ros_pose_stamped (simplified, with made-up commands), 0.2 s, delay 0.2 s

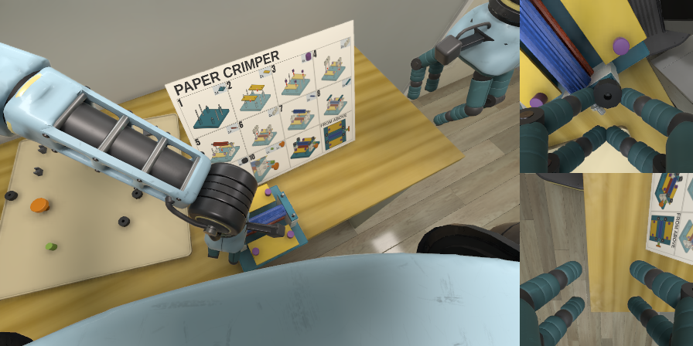R 323 -342 305, 0 0 -100, 97 24 0, 40, tips 19 -28 131, 19 28 131, -19 28 131, -19 -28 132. L 236 20 98, 3 8 -100, -93 37 0, 17, tips 19 18 131, 19 -16 130, -19 -6 127, -19 6 127. Base. Head -13 63. Camera 114 -15 601, 44 -10 -89, -22 -98 0
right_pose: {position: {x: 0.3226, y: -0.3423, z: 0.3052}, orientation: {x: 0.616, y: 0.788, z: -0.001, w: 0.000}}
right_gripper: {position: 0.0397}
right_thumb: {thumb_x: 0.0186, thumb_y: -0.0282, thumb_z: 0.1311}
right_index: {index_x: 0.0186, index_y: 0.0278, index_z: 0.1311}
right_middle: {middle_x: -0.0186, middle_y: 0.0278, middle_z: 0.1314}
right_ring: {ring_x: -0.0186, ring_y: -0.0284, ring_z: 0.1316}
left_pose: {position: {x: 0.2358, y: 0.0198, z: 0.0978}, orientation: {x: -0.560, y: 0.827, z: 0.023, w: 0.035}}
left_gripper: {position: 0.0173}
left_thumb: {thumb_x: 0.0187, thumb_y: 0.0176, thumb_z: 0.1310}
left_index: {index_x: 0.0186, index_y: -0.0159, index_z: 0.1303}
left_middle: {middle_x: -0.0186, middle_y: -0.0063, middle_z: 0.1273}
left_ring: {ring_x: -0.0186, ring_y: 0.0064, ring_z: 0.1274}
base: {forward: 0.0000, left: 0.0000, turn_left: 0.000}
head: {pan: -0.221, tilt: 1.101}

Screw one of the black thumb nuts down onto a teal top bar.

right_pose: {position: {x: 0.3229, y: -0.3425, z: 0.3052}, orientation: {x: 0.616, y: 0.788, z: -0.001, w: 0.000}}
right_gripper: {position: 0.0396}
right_index: {index_x: 0.0186, index_y: 0.0279, index_z: 0.1310}
right_middle: {middle_x: -0.0186, middle_y: 0.0279, middle_z: 0.1313}
right_ring: {ring_x: -0.0186, ring_y: -0.0285, ring_z: 0.1316}
left_pose: {position: {x: 0.2384, y: 0.0186, z: 0.0976}, orientation: {x: -0.508, y: 0.860, z: 0.021, w: 0.035}}
left_gripper: {position: 0.0128}
left_thumb: {thumb_x: 0.0188, thumb_y: 0.0171, thumb_z: 0.1308}
left_index: {index_x: 0.0186, index_y: -0.0150, index_z: 0.1299}
left_middle: {middle_x: -0.0186, middle_y: -0.0064, middle_z: 0.1273}
left_ring: {ring_x: -0.0186, ring_y: 0.0067, ring_z: 0.1275}
base: {forward: 0.0001, left: -0.0001, turn_left: 0.000}
